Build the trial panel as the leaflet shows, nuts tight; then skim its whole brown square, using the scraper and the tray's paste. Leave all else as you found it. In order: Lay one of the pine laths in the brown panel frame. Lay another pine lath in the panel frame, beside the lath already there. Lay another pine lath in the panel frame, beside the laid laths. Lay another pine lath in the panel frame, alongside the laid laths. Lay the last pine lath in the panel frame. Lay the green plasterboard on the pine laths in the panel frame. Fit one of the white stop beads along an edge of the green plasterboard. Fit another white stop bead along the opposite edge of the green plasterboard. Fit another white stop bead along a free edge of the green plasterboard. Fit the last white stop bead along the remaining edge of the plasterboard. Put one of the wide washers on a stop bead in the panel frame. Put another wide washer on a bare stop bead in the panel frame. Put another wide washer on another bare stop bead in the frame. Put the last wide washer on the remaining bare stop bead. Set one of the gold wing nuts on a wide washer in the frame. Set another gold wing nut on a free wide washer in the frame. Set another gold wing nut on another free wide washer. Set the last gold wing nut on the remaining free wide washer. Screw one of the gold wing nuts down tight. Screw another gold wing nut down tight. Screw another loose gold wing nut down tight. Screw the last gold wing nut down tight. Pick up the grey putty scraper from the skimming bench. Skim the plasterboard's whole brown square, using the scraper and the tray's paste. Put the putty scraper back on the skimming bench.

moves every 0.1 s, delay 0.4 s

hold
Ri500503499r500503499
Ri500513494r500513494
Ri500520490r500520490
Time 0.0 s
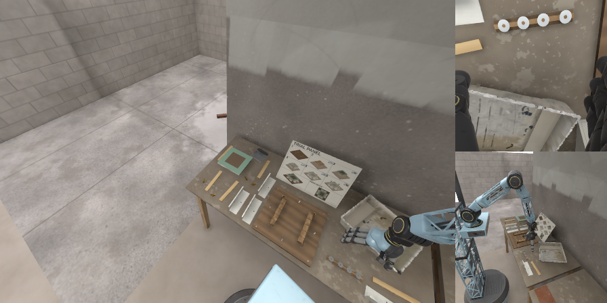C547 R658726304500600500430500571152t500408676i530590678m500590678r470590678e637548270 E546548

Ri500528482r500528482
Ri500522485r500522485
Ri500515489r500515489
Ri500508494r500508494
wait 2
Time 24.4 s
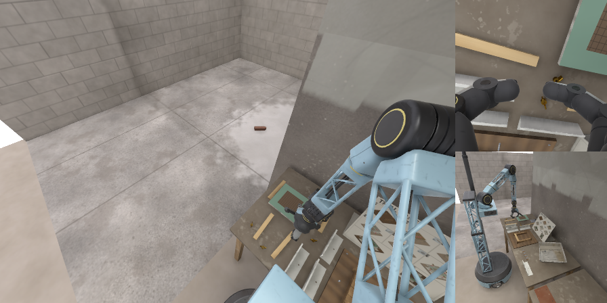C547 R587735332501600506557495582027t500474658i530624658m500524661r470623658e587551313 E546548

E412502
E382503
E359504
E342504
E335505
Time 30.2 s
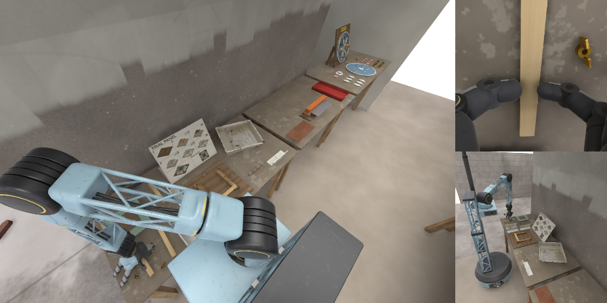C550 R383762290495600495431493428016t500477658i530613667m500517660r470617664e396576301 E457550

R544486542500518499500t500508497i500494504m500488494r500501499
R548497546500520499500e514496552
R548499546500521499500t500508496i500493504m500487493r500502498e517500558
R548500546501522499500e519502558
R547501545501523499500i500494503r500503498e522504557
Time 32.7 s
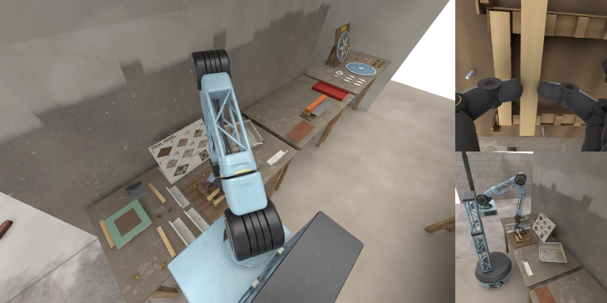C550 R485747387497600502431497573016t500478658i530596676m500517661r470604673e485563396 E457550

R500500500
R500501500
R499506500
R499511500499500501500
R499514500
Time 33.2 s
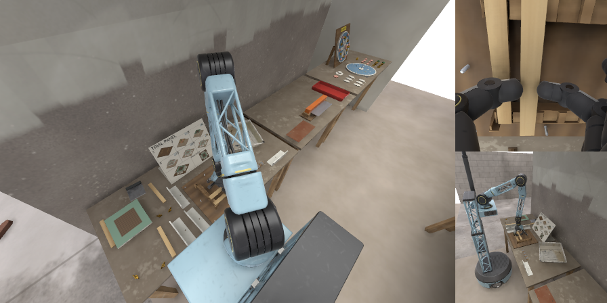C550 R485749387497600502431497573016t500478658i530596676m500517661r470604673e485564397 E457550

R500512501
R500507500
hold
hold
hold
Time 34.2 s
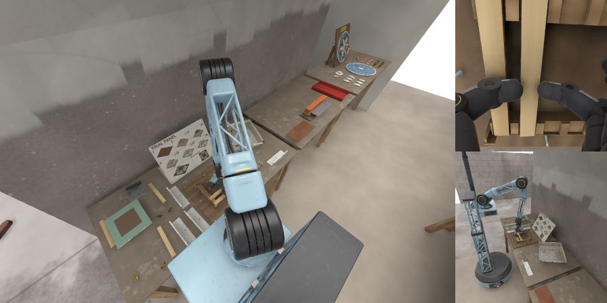C550 R485754387497600501431497573016t500478658i530596676m500518661r470604673e485570400 E457550

Rt500497500m500502500
Rt500494501i500502499m500505500r500502499
Rt500493501i500515492m500505500r500509494
Rt500493501i500520487m500504499r500515489
Rt500494501i500520487r500511492
R501500499t500495501i500515489
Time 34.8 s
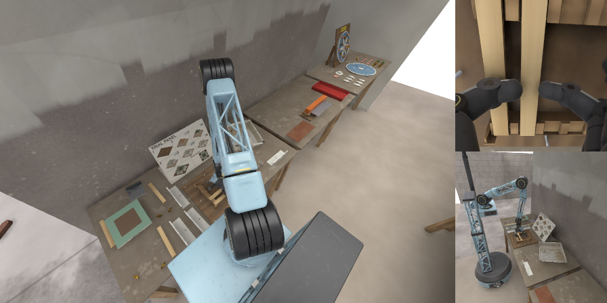C550 R485754387497600501431497573019t500477657i530596676m500519661r470604673e485570400 E457550

R499489497i500510492r500505496
R495475493500501500500r500505496
R484470482500506500500t500501501i500504497r500505496
R472477467501513500500t500504500i500504496r500505496
R464487457501520500500i500503497r500505496e467492485
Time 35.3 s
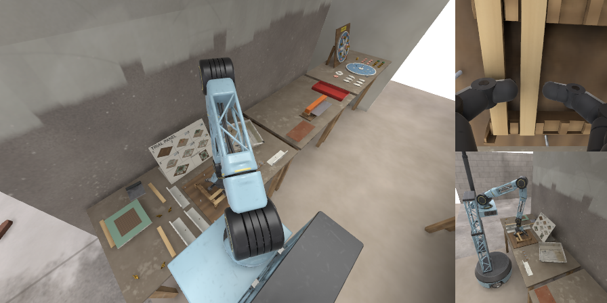C550 R485754387497600501431497573029t500472657i530619662m500524660r470614666e486570400 E457550

R461495454501524501500r500505496e465502489
R461499453501526501500r500505496e463508490
R460501452502528501500t500501500e461512490
R460500452502531500500e461513488
R461500452502532500500r500502498e461514487
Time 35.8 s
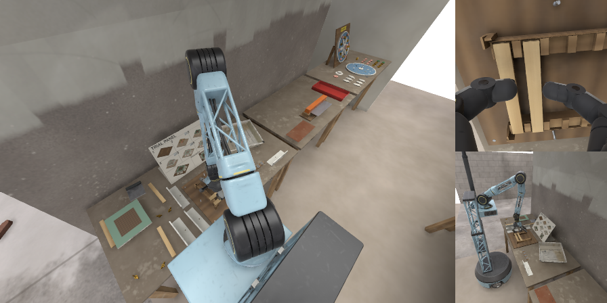C550 R475743375497600503445496583029t500472658i530624657m500524660r470620661e476559392 E457550

R460500453502532500500e461514485
R460500453502532500500
R460500452501532500500
R460500452501532500500
R460500453501530499500
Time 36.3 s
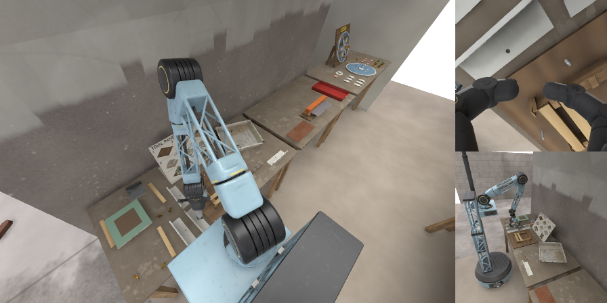C550 R452742348500600509501491600027t500473658i530624657m500524660r470623659e451566384 E457550

R460500453501527499500e465513476
R461502453501524499500e468516478
R462505454500522499500
R469513463500516500500
R478521475500510500500
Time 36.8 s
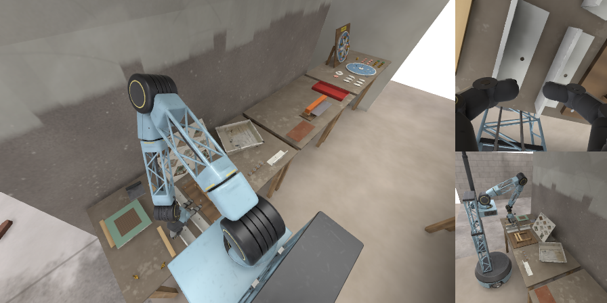C550 R434742326506599510551488585027t500473658i530624657m500524660r470623659e435572374 E457550

R490521488
R497513496
R500506500
hold
hold
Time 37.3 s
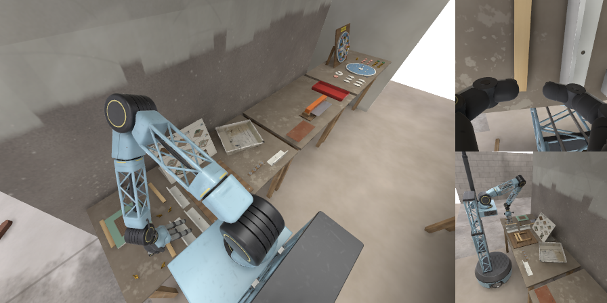C550 R416749305512599509577485562027t500473658i530624657m500524660r470623659e418585363 E457550

hold
R501514500
R501527501
R501531501
R500525501
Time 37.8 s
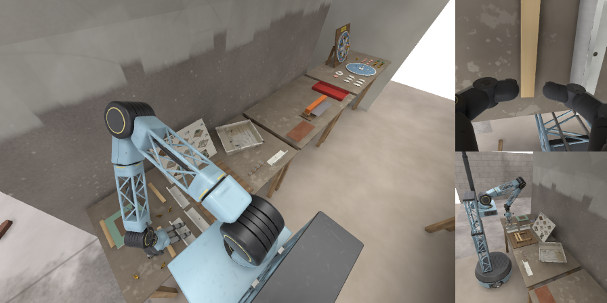C550 R416751305511599509577486562027t500473658i530624657m500524660r470623659e417587363 E457550

R501515499
hold
hold
hold
R500498501t500502501m500496500r500502498
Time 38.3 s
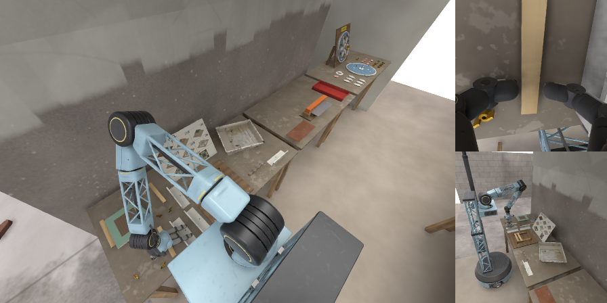C550 R416763305511599509577486563027t500473658i530624657m500524660r470623659e414599363 E457550

R500497501t500504501m500495500
Rm500495500
Rt500504500m500495500
Rt500504500m500495500
hold
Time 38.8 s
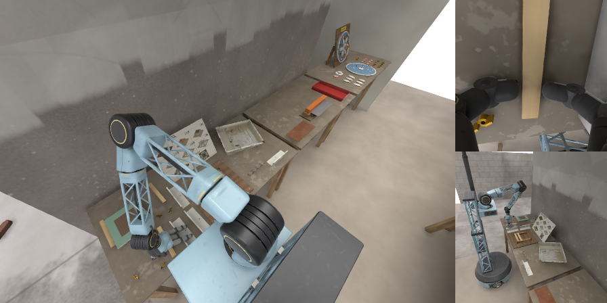C550 R416763305511599509577486563025t500475658i530624657m500523660r470623659e414599364 E457550

Rt500500498m500497498r500502498
Rt500502497i500495505m500493495r500499500
Rt500505496i500493506m500489493r500495504
R501498500i500493506m500489494r500493506
R500494500t500508496i500492506m500488494r500493505
R500485500i500492506r500495504
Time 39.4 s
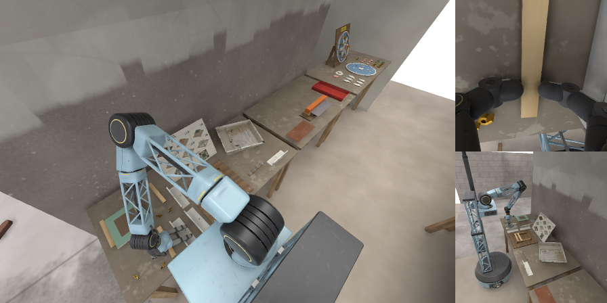C550 R416763305511599509577486563016t500479659i530624657m500518661r470622659e414598364 E457550

R502474502500499500500i500492506r500495503e509476503
R508464511500495501500i500492505r500494504
R517461522499490501500i500492505
R527471536499485501500i500493504r500495503
R533485546499481500500i500492504
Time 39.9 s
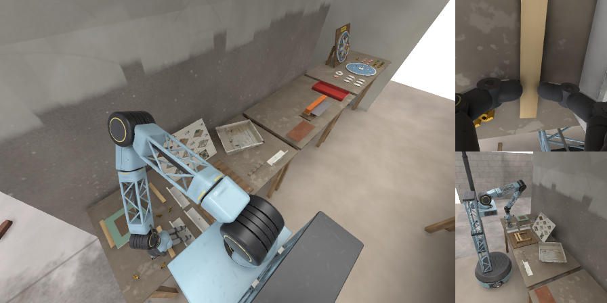C550 R416760305511599509577486563016t500478658i530615665m500517660r470612668e415595363 E457550

R536495551499477500500
R537499552499475500500i500494503r500497501e537485527
R539500551499474501500i500494503r500497501e539487527
R538500552499473501500e539486524
R537500551498472500500r500495502e538485520
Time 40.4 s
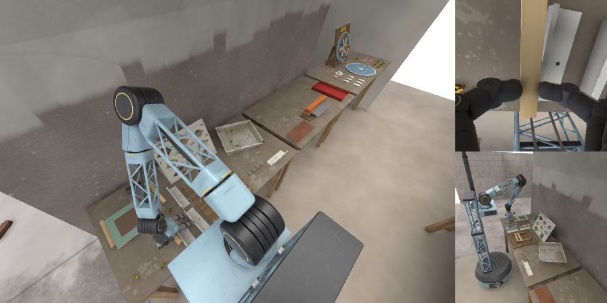C550 R426745319507599509562488577016t500478658i530603672m500517660r470604672e428576370 E457550

R537500551498471500500e538485517
R538500551499471500500r500495502e537485515
R538499552499471500500
R537499552499471499500
R537500552499473499500
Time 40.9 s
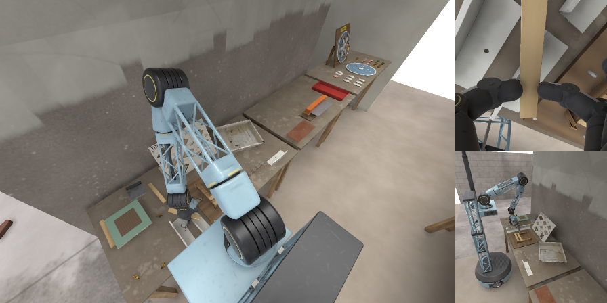C550 R447745348501600508514492599016t500478658i530595676m500517660r470599674e452567385 E457550

R537500552499475499500
R538500552499476499500
R537500551499479499500
R535501549499482499500
R530504542500486499500
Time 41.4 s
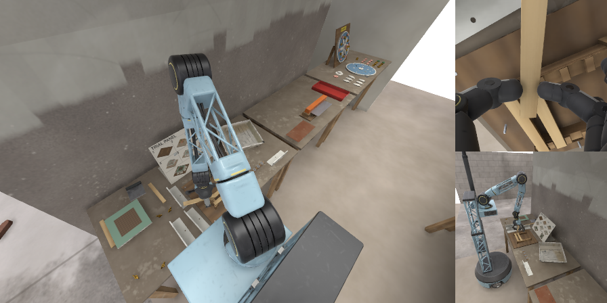C550 R464745372498600505467495594016t500478658i530595676m500517660r470595676e467562390 E457550

R524508533500491499500
R513509518
R504507506501499500500
R499504499
hold
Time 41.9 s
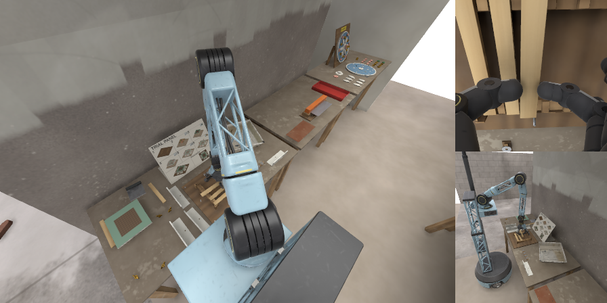C550 R483746397498600502435497576016t500478658i530595676m500517660r470595676e486561395 E457550

hold
hold
R498506500499499501500
R497512500498498501500
R499515501
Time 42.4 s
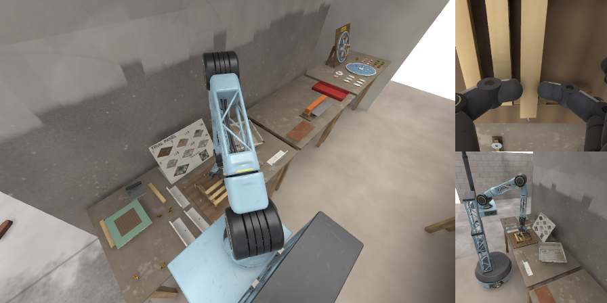C550 R486749402498600502432497573016t500478658i530595676m500517660r470595676e489564398 E457550

R500513501
R500509499
R500505498499500500500
hold
hold
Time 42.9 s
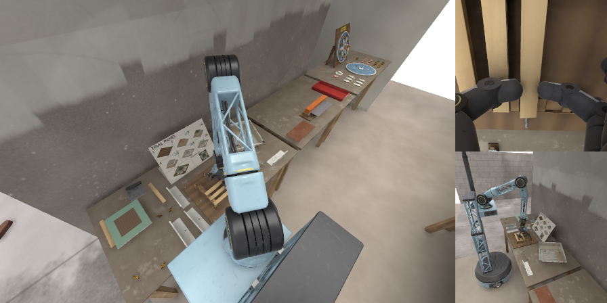C550 R485753402497600501431497572016t500478658i530595676m500517660r470599674e490569400 E457550

R501502499t500506498m500491496r500495503
Rt500502499m500497499r500498501
R501501499t500499500m500501500r500499500
Rr500499500
R500500499t500498500
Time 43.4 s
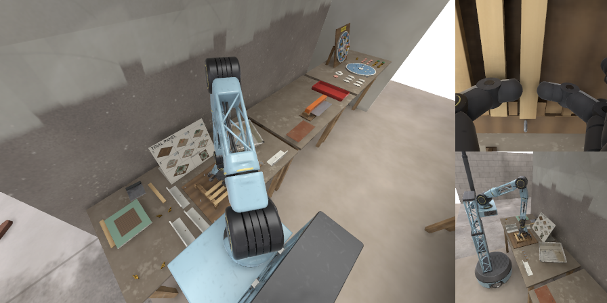C550 R485754402496600502431496572016t500478658i530595676m500517660r470602672e491569401 E457550

Rm500502500r500499501
R501500499499500500500t500496500m500504500
Rt500496500m500505500r500498501
Rt500496500r500497502
Rt500496500m500502500
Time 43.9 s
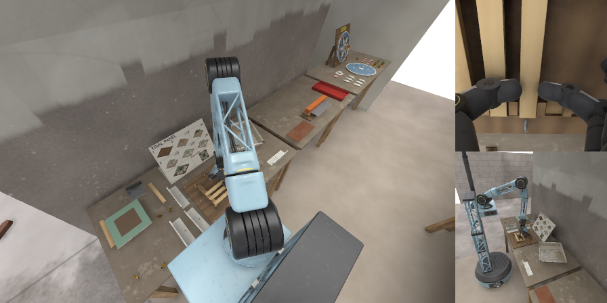C550 R485754402497600501431497572018t500477658i530595676m500518660r470603671e491569401 E457550

R499498499
R495484495t500494501i500513493m500504500r500505497
R489470490t500493501i500517491m500508500r500511493
R473464484t500491501i500521487m500511500r500517489
R458468480t500490506i500516489m500512505r500514490
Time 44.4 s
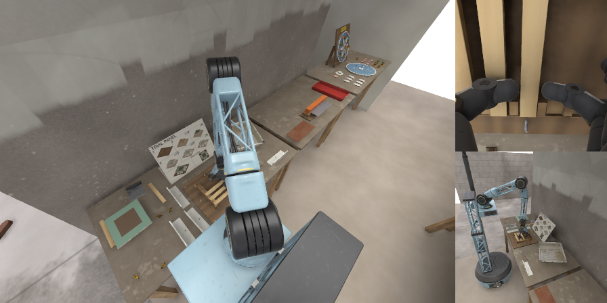C550 R485754402497600501431497572027t500473657i530595676m500523660r470604672e491569401 E457550

R445479481500500500500t500489511i500512490m500512510r500511492
R439489484501500501500t500489515i500509493m500512515r500506495
R437495485502499502500t500489513i500506495m500511513
R437496486504499503500t500490509m500509509r500502498
R437496486505499504500t500494504
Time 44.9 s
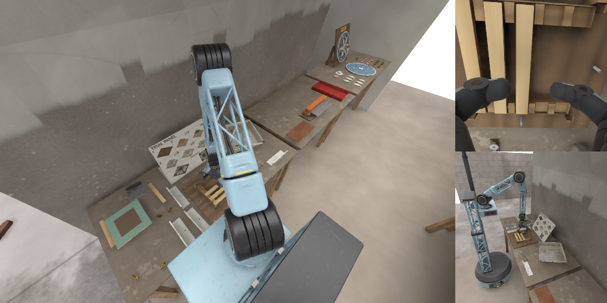C550 R472740395496600501431497572049t500462661i530617663m500535662r470619662e483556392 E457550

R438496486505499505500i500501499
R438497486505499506500m500501500r500503497
R438497485506499506500
R438497485506499506500
R437497486506499506500e466503472
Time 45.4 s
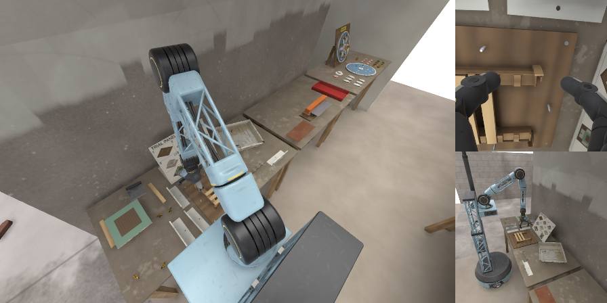C550 R440737388492599507430489571080t500447677i530623659m500550678r470622659e458553378 E457550

R438498489506499505500e467505471
R438499496505500505500e468507472
R443502510505500505500
R451506526504499504500
R465512533503499503500
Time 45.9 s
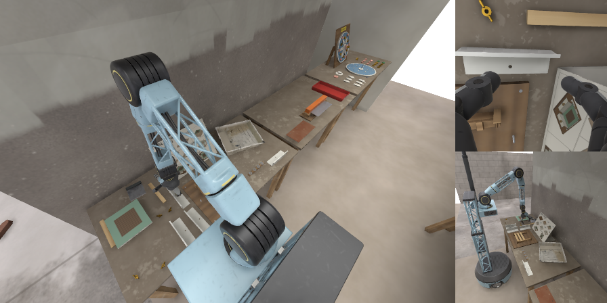C550 R407735381482597516431476568080t500447676i530623659m500551678r470623659e438554364 E457550

R478515531
R490513519
R497509508501500501500
hold
hold
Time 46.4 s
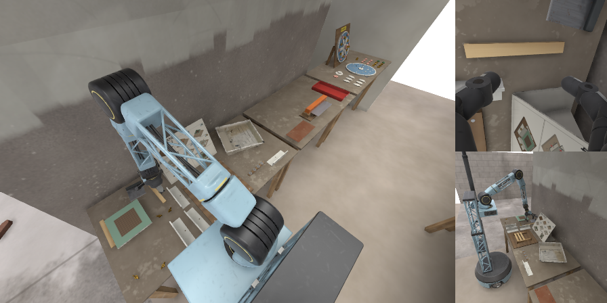C550 R382739390476595522432468566080t500447676i530623659m500551678r470623659e425561355 E457550

R501500500
hold
hold
hold
R501515500
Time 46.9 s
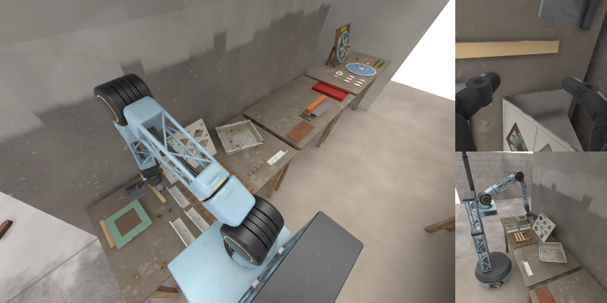C550 R380742393476594523432466566080t500447676i530623659m500551678r470623659e424566359 E457550

R502529499
R502533499
R501526501
R501515500
hold
R500500500
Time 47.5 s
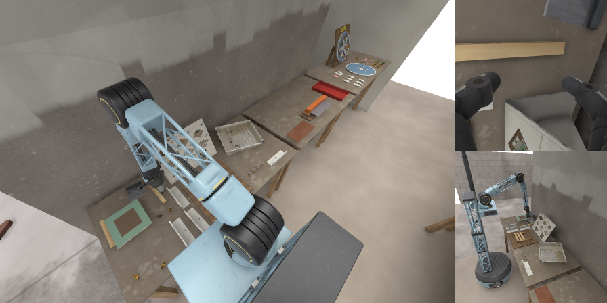C550 R381750393476594523432467566080t500447676i530623659m500551678r470623659e422574362 E457550

hold
hold
hold
R493500493
R486500486
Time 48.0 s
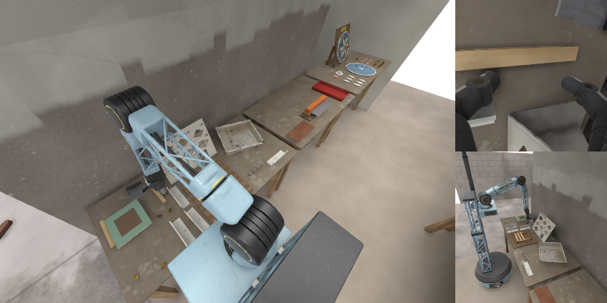C550 R381755393476594523432466566080t500447676i530623659m500551678r470623659e422577364 E457550

R482500481
R481499479
R481499479
R481500480
R481500480
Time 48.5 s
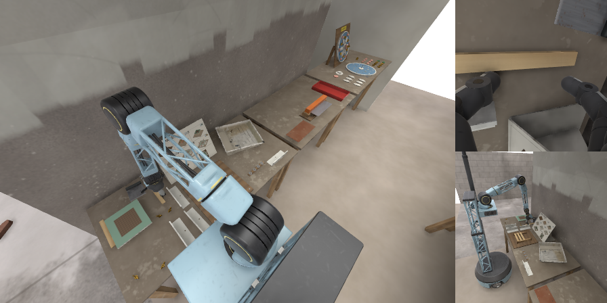C550 R377755389475594523432466565080t500447676i530623659m500551678r470623659e418578359 E457550

R483500482
R489499489
hold
hold
hold
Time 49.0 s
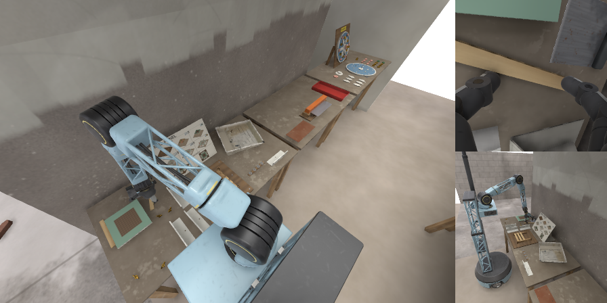C550 R367755379476594523432466566080t500447676i530623659m500551678r470623659e410578346 E457550

R502493501t500501500m500498500r500502498
R502486503t500505498m500495498
R501481506500496500500t500508493m500491493
R499481507499491499500t500511488m500489488
R498487507498480497500t500512484m500489485
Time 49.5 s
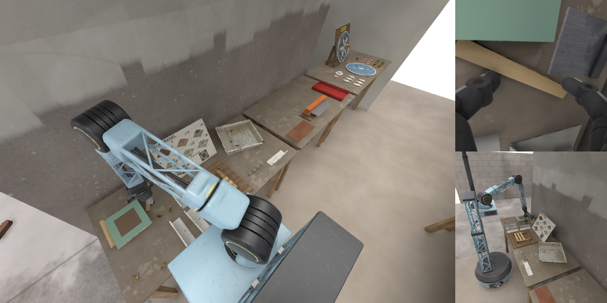C550 R365755377476594523432466566080t500447676i530623659m500551678r470623659e409577345 E457550

R499496505497470494500t500511487m500490488
R499501505497465493500t500509491m500490493
R499501505497465493500t500505496m500490497
R498501504497465493500t500503499m500494500
R498502503498465493500t500502501m500495500
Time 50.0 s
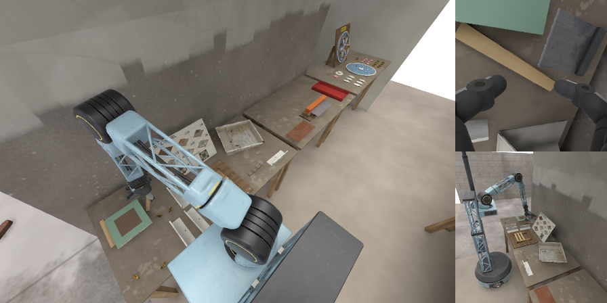C550 R365747380474595519423468555056t500459666i530623659m500538667r470622660e414571349 E457550

R498505503499468494500t500505502
R499508503500474495500t500499501m500497499e501513509
R500509502500485497500t500501500i500499500m500493498r500501499e498511504
R499507500t500502500i500502498m500499500r500503497e498508502
R500504501t500502500i500502498m500498500r500503497
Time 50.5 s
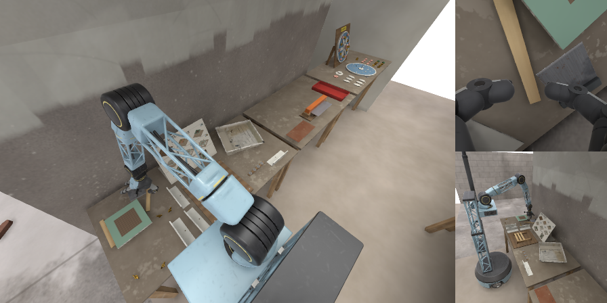C550 R364748381481598500402481498034t500468656i530623659m500526660r470622660e423575363 E457550

Rt500506498i500501499m500496498r500500499
Rt500503500i500505496m500503501r500505496
Rm500503501r500503497
R500502499i500505496r500506495
R500514500i500504496r500505496
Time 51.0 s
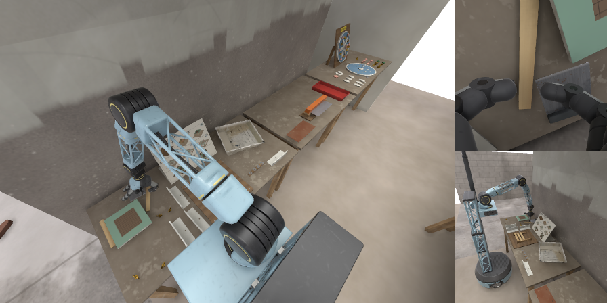C550 R364751382487599496404486474027t500471658i530621660m500521659r470621661e423580366 E457550

R500527500501500500500i500502498
R500531500
R499526500
R500514500
R501505500
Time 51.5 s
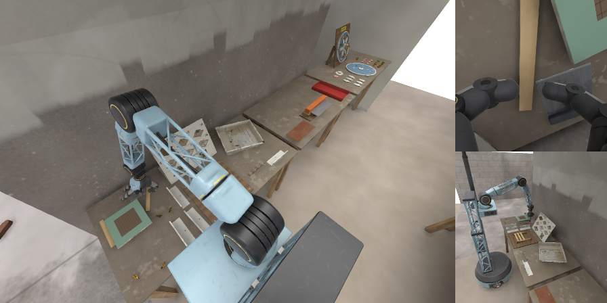C550 R364755382487599496404486474026t500474658i530624657m500523660r470623659e421584367 E457550

hold
R500500500
Rt500501500m500498500
R500498500t500505500m500495500
R500497500
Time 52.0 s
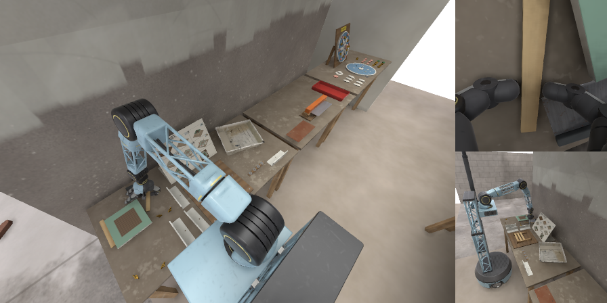C550 R364764382487599497404486474026t500474657i530625657m500523660r470623659e419590367 E457550

Rm500495500
Rt500503500m500495500
Rt500503500
Rt500500499i500499501m500497498r500501499
Rt500502498i500494505m500493496r500498501
Rt500505496i500493506m500489493r500494505
R500499500i500493506r500492507
R500497500t500507497i500492506m500488494r500493505
